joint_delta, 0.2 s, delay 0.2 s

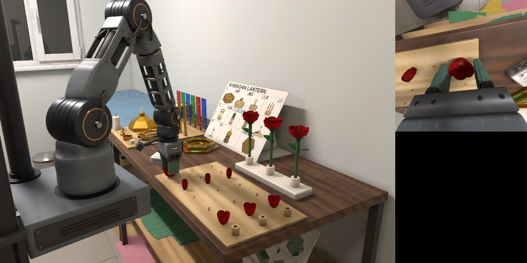R joints -21 33 127 1 19 29, 386 127 42, 1 1 -100, 15 99 1, 49. Torso joints 586. Base. Camera -167 -760 476, 58 76 -28, 79 -61 -2

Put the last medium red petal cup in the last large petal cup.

R541455495500550460495 B500500500
